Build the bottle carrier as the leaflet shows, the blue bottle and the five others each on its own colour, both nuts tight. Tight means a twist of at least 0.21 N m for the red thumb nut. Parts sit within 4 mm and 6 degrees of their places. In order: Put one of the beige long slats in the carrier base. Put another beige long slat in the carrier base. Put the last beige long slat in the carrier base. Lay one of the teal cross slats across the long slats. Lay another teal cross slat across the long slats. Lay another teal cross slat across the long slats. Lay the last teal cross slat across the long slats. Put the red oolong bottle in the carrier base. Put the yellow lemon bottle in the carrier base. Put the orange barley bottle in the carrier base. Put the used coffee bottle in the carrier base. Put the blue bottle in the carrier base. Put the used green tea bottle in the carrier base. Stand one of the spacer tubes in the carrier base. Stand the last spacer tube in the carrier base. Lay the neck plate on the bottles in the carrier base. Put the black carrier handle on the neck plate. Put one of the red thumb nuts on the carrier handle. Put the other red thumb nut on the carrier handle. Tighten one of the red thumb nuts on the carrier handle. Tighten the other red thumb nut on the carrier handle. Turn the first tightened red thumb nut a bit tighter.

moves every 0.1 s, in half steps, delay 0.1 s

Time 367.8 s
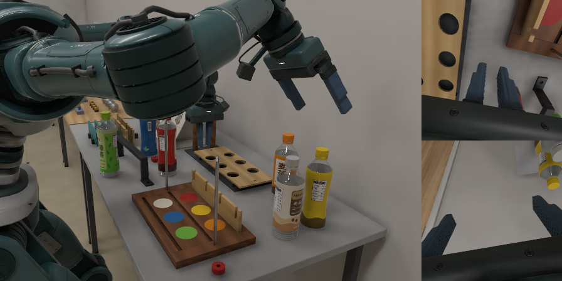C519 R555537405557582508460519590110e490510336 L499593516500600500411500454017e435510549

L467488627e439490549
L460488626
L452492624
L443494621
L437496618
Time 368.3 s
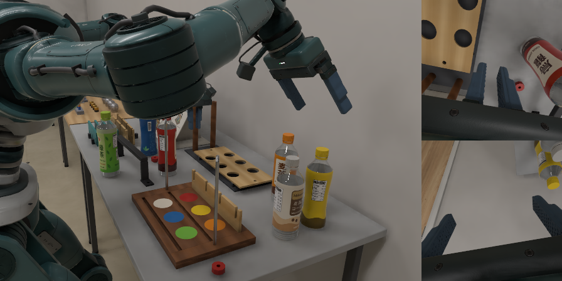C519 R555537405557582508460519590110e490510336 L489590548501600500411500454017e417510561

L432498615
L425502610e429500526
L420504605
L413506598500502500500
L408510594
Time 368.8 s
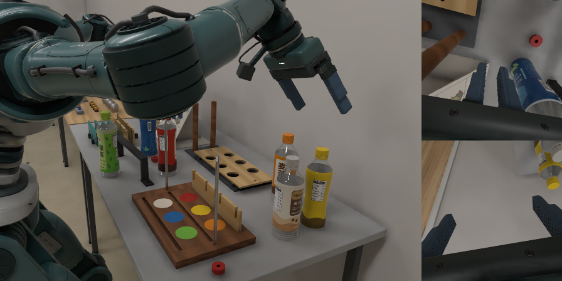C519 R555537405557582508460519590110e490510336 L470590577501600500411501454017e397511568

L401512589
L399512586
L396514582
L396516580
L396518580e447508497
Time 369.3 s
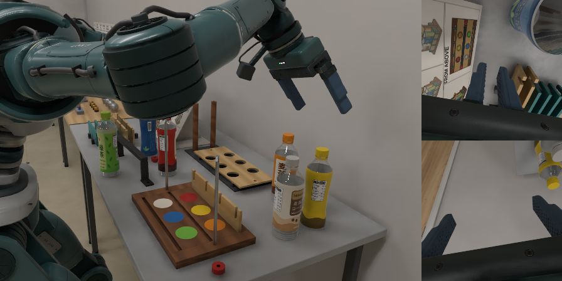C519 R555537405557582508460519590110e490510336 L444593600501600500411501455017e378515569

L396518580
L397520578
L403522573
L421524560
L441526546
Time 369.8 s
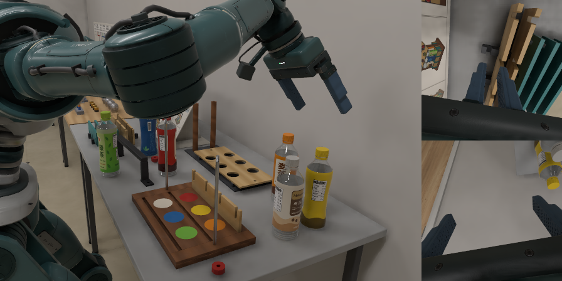C519 R555537405557582508460519590110e490510336 L418599620501600500411501455017e370518568

L468532526
L488534510
L498522500
L502508500
L502500500
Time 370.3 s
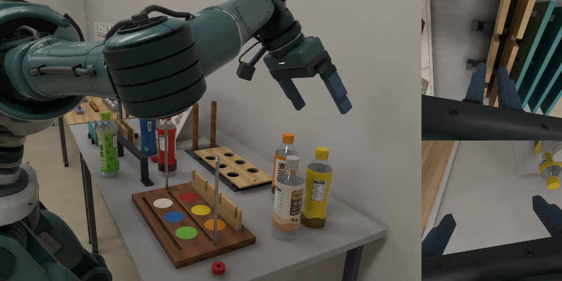C519 R555537405557582508460519590110e490510336 L412606625501600500411501455017e372521569

hold
L500502500
L500518500
L502534500
L502542500
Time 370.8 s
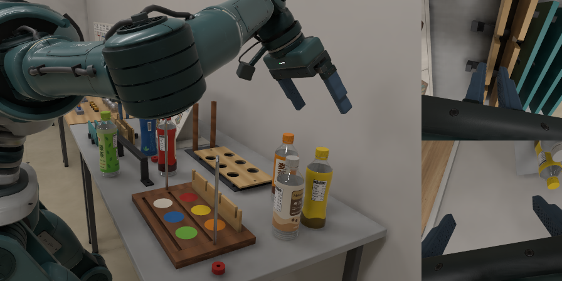C519 R555537405557582508460519590110e490510336 L413609625501600500411501455017e374522569

L500538500
L500524500
hold
hold
L500500500500500500483
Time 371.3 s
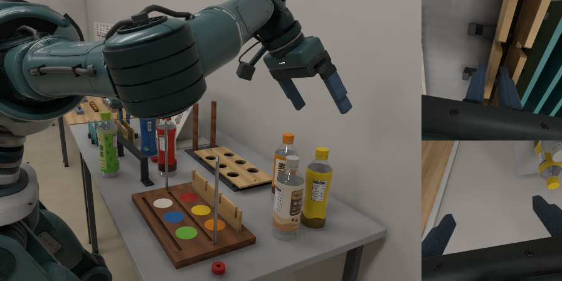C519 R555537405557582508460519590110e490510336 L413614625501600500411501455017e376525569

hold
hold
hold
L500498500
L500486500
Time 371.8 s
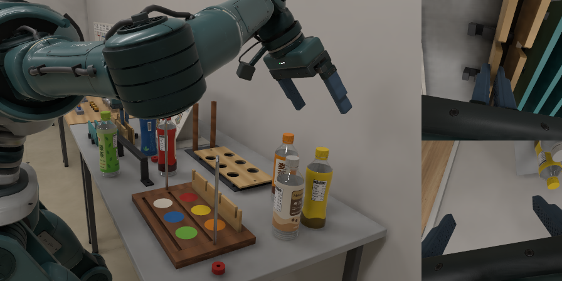C519 R555537405557582508460519590110e490510336 L413615625501600500411501455007e376525569

L500472500
L500458500
L500450500
L500440500
L500434500
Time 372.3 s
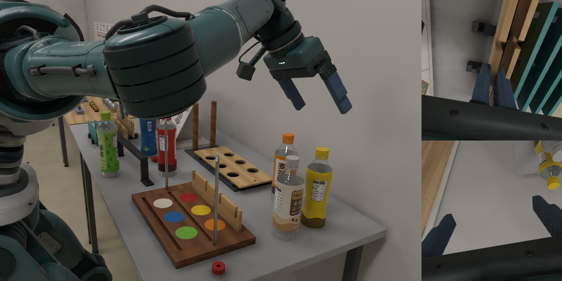C519 R555537405557582508460519590110e490510336 L413603625501600500411501455007e371520569

L500444500
L500460500
L500480500
hold
hold
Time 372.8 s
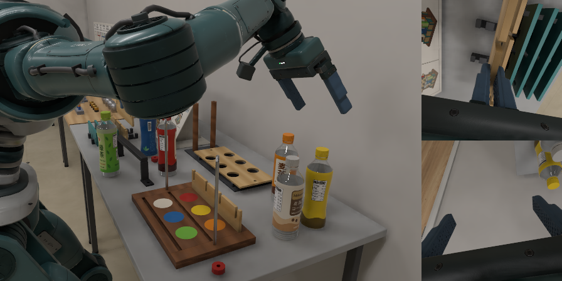C519 R555537405557582508460519590110e490510336 L413594625501600500411501455007e368518568

L504476497
L509450494
L526422486
L542406475
L564400461
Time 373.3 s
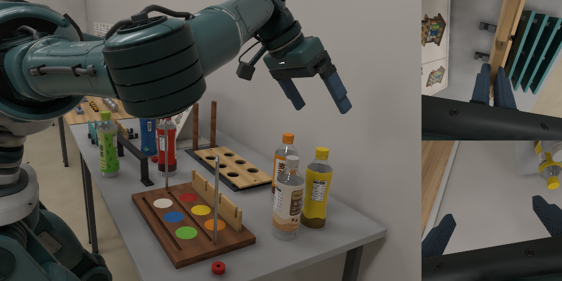C519 R555537405557582508460519590110e490510336 L417580622501600500411501455007e366515568

L579404450
L590414444
L598422441e554464505
L601430438
L605434436
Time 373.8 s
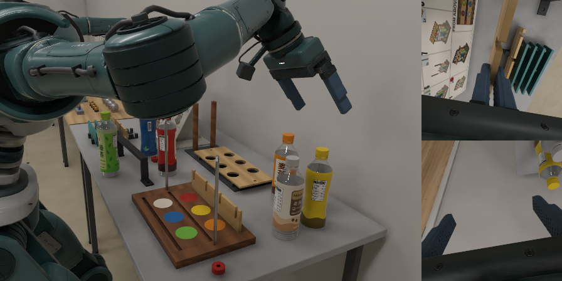C519 R555537405557582508460519590110e490510336 L440557608500600501411501455007e376507568

L606440434
L606444434
L608446431
L606450428
L603450422e589466473
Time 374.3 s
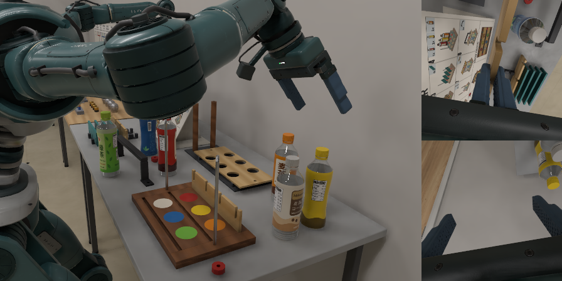C519 R555537405557582508460519590110e490510336 L468543590500600500411500455007e397499566

L598450417e585464465
L590448408500500500500e579464460
L581450401
L572450395
L564454388
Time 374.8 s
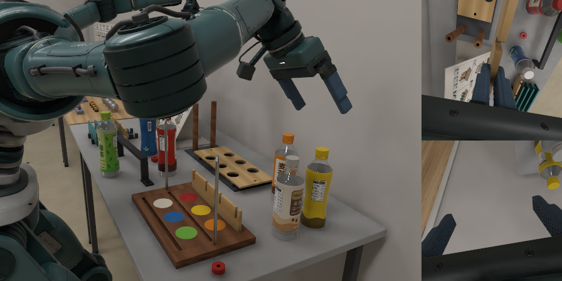C519 R555537405557582508460519590110e490510336 L490530565500600500411500455007e417491555

L553456382
L542458377
L530460373
L519462369e527466457
L508466367
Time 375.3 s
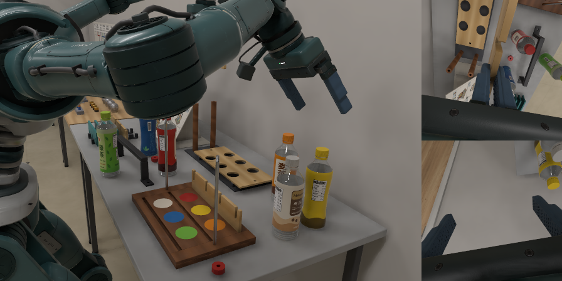C519 R555537405557582508460519590110e490510336 L500519533500600500411500455007e428483544

L500468366
L490474366
L483480365
L480498366
L480514366e519482456
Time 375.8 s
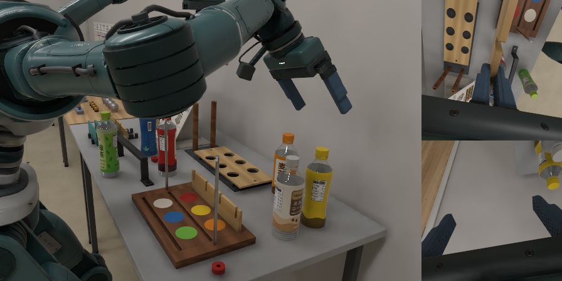C519 R555537405557582508460519590110e490510336 L497514498500600501411500455007e433477533

L481540373e523492458
L483562383e528504461
R500500500 L485586399498498500500e531516468
L485602413
L488616429
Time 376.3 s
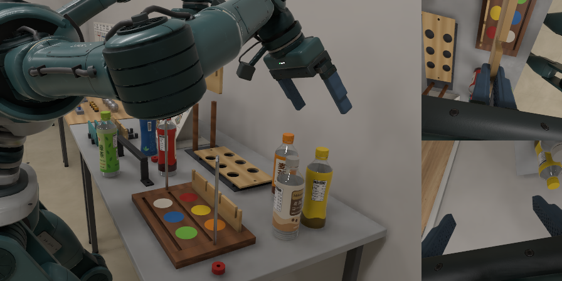C519 R555537405557582508460519590110e490510336 L492532469499600501411500454007e441478523

L490624443
L492630455
L494630464
L495634472
L496636478e531558477
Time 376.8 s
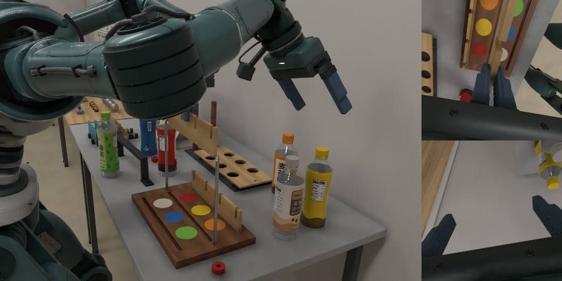C519 R555537405557582508460519590110e490510336 L490566457499600500411499454007e450492518

L497636484
L498632490
L499626494
L499612496
L500586498
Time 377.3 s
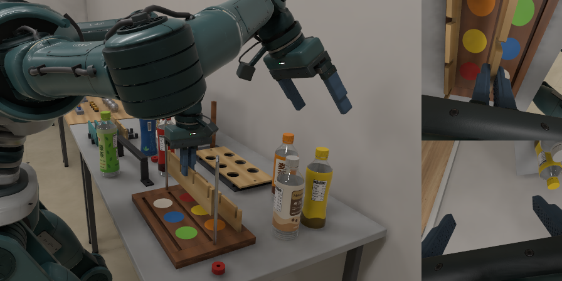C519 R555537405557582508460519590110e490510336 L490599454499600500411499454007e457510512

L500558500
L500528500
hold
hold
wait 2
L500512502
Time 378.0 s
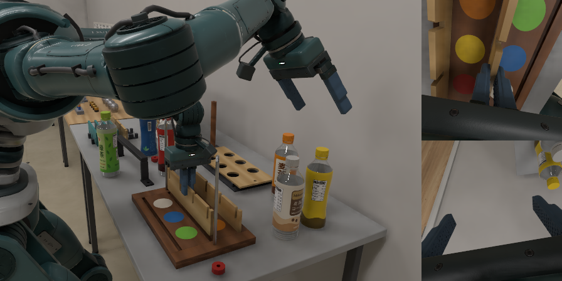C519 R555537405557582508460519590110e490510336 L490607454499600499411499454007e457515511

L500522502502500500500
L500526500
L500522500
L500514500
hold
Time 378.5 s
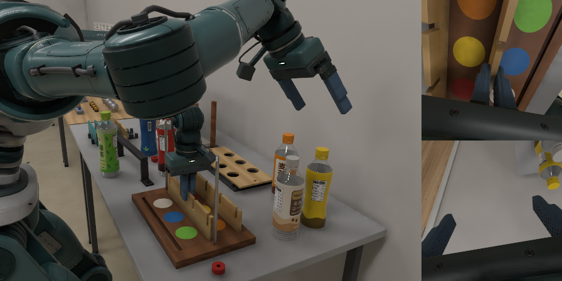C519 R555537405557582508460519590110e490510336 L490612454499600500411499454007e458518510

hold
L500502500500500500513
hold
hold
hold
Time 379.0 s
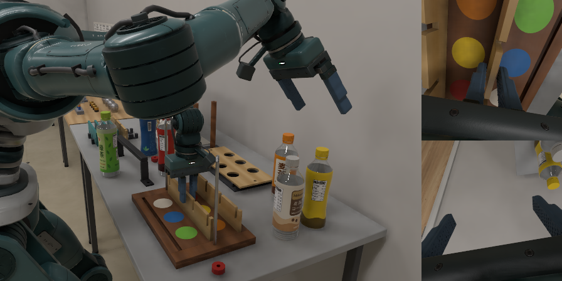C519 R555537405557582508460519590110e490510336 L490613454499600500411499454020e458519510

L500496500
L500476500
L500450502
L499418508
L497396521500500500497
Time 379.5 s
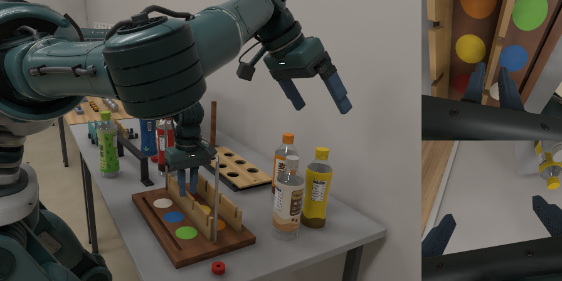C519 R555537405557582508460519590110e490510336 L490603455500600500411500454020e457512512

L495388545e472422551
L494394574
L492406599
L489422613
L488436622
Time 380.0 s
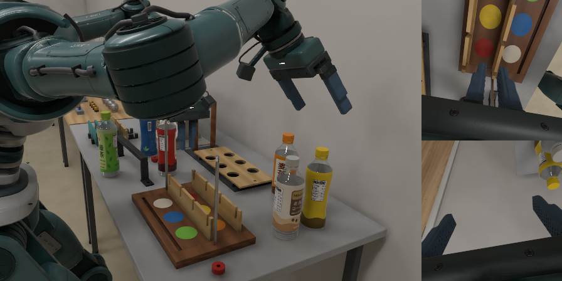C519 R555537405557582508460519590110e490510336 L488577475500600500411500454017e445495531

L489446626
L488454632
L488462634e424488567
L484468634e423492560
L482472635e422500556
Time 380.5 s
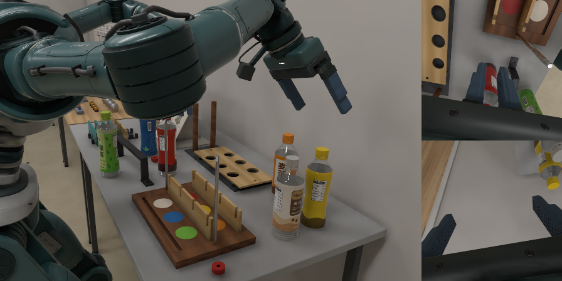C519 R555537405557582508460519590110e490510336 L485565509500600500411500454017e425491551

L474478634e421506552
L468482633e420510546
L459488631e420516542
L453496630e421518536
L444502627e420522532
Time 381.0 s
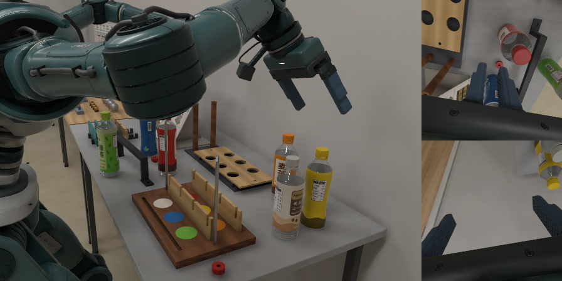C519 R555537405557582508460519590110e490510336 L476561543500600500411500454017e404495563

L437508622e419524526
L430514617e418528522
L423520612e419526516
L417528607
L414532602500502500500
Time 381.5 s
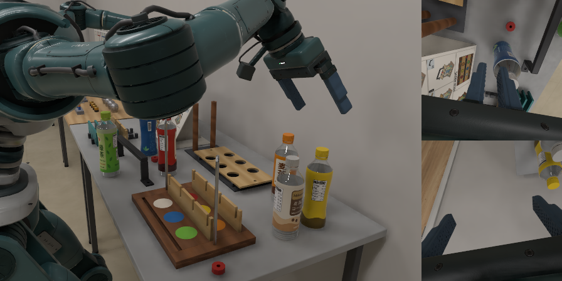C519 R555537405557582508460519590110e490510336 L458565574501600500411501454017e383502568

L409538596
L406542591
L403546587
L403548585
L403550585
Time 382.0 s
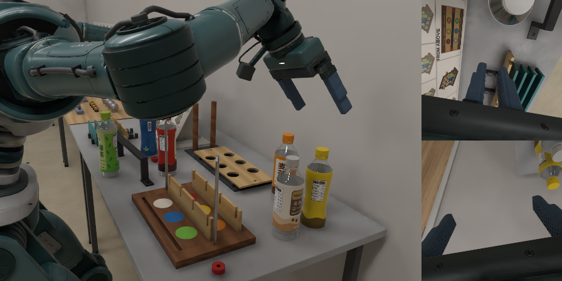C519 R555537405557582508460519590110e490510336 L433576598501600500411501455017e365512567

L405554585
L406562583
L412568578
L426576565
L443580550
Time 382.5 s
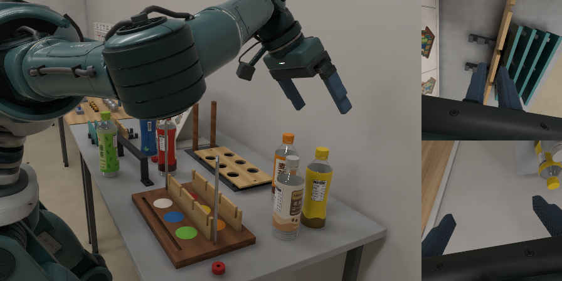C519 R555537405557582508460519590110e490510336 L410593618501600499411501455017e360517566

L470570529
L490552512
Re500500498 L500528502502500500500e506512501
hold
hold
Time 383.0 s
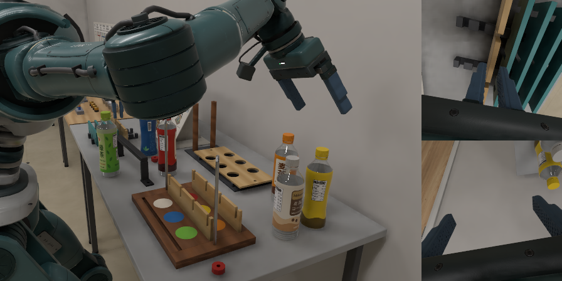C519 R555537405557582508460519590110e490510336 L406605622501600500411501455017e364520567

hold
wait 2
L500512498
L500524498
L500532498
L502532500
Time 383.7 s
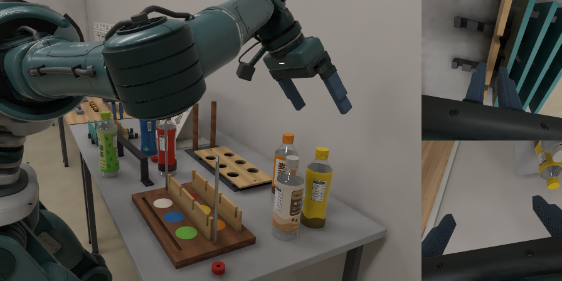C519 R555537405557582508460519590110e490510336 L406608622501600500411501455017e366521568

L500530500
L500526500
hold
L500504500
hold
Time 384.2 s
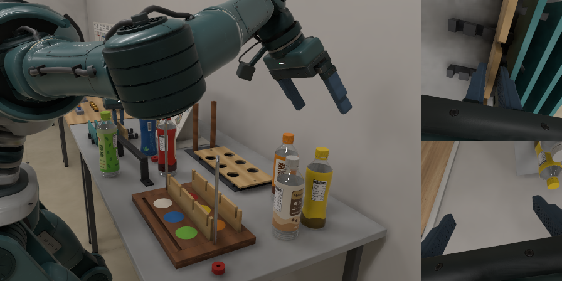C519 R555537405557582508460519590110e490510336 L407614622501600500411501455017e368523568

L500500500500500500483
hold
hold
hold
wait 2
L500492500
